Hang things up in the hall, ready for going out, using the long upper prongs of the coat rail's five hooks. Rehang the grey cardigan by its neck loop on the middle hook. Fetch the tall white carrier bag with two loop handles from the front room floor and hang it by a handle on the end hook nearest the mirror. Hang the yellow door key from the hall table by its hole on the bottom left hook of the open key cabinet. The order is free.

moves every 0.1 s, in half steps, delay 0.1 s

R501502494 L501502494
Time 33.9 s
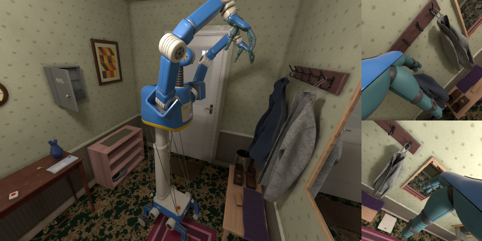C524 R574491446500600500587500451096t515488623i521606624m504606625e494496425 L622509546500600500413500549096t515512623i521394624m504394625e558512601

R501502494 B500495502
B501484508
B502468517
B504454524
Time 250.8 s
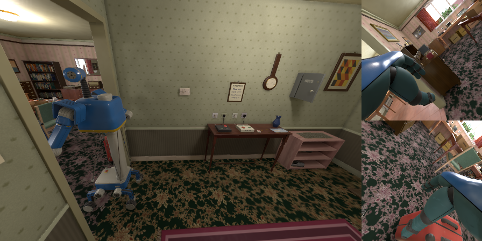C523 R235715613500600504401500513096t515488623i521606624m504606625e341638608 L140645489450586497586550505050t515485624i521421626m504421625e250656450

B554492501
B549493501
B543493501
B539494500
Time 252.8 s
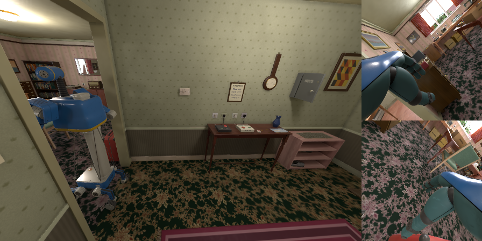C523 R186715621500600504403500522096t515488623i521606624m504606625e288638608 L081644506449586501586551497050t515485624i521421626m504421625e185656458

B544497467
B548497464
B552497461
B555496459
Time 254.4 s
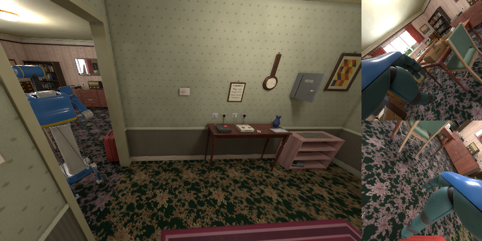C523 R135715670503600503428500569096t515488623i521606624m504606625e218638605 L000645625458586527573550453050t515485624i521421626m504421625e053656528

B578493442
B580493440
B579493440
B579493441
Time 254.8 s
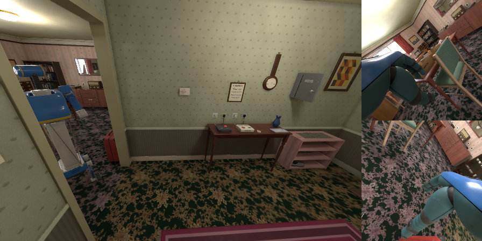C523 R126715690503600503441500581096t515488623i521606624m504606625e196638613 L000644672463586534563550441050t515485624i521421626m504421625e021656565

B578493442
B578493441
B576494443
B576494443
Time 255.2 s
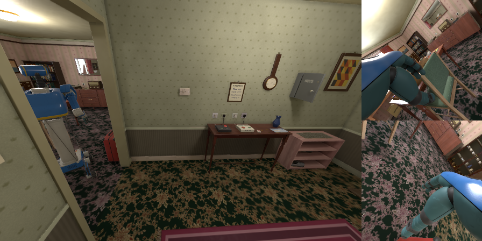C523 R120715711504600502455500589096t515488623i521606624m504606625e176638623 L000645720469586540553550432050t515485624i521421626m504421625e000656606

B575494444
B573494445
B571494447
B569494449
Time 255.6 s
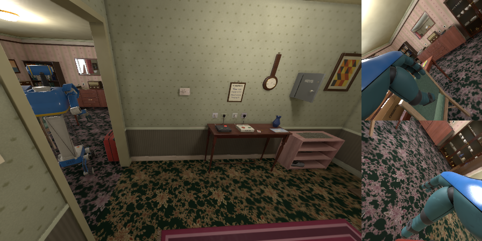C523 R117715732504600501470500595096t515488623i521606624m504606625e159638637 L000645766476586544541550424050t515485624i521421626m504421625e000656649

B567495450
B564495452
B560495454
B558496457
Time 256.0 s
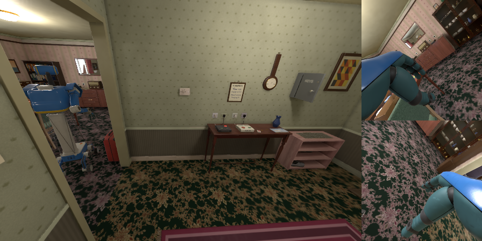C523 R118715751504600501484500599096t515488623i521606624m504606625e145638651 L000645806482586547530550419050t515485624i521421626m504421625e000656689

B555497459
B553497461
B549496463
B546497466
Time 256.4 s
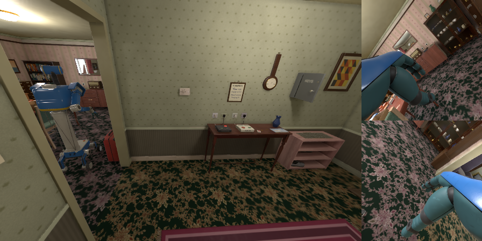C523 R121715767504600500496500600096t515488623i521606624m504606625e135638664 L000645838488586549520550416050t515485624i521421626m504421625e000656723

B541497469
B538498472
B534498475
B530499478
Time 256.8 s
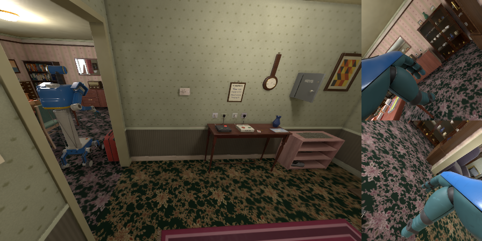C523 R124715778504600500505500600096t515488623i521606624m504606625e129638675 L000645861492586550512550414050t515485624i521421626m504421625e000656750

B525499481
B521499484
B517499487
B513499490
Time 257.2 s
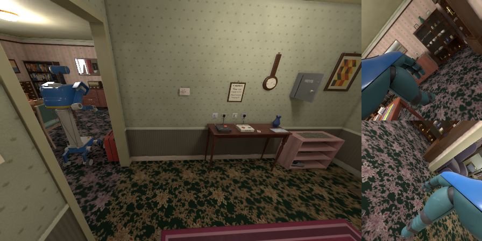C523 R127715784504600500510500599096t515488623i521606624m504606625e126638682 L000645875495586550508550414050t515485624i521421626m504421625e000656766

B508499493
B504500497
hold
hold
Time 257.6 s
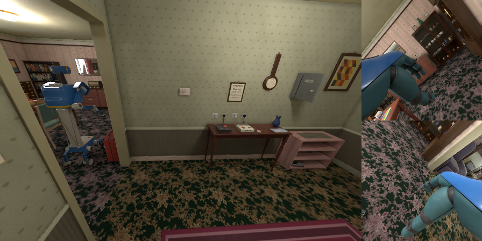C523 R128715786504600500512500599096t515488623i521606624m504606625e125638684 L002645879496586550506550414050t515485624i521421626m504421625e000656772

hold
hold
hold
hold
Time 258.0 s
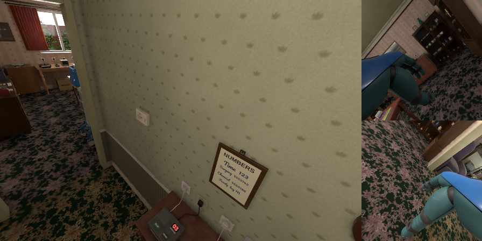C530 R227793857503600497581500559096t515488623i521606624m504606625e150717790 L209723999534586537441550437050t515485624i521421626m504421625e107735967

hold
hold
B501500499
B504500498
B508500495
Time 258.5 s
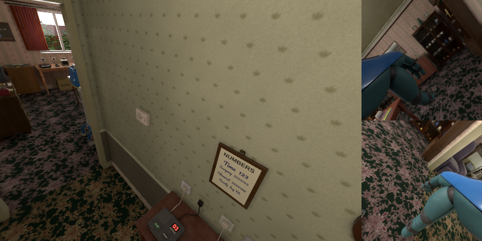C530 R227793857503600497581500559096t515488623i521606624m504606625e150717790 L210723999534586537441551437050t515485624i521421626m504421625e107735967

B512500493
B515500490
B519500488
B523500485
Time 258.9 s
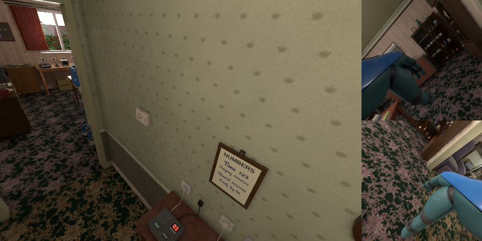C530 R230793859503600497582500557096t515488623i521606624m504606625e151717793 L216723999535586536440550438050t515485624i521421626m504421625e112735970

B527500483
B530499480
B534499478
B537499476
